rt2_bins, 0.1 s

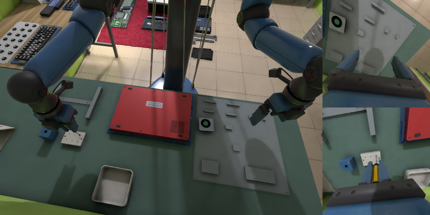R 601 -320 90, 0 0 -100, -5 100 0, 18. L 480 339 135, 0 0 -100, -30 95 0, 94. Base. Camera 794 19 633, -51 -7 -86, -16 99 2

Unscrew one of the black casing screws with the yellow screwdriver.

0 128 128 128 128 128 128 255 128 128 128 128 128 128 0 128 128 128
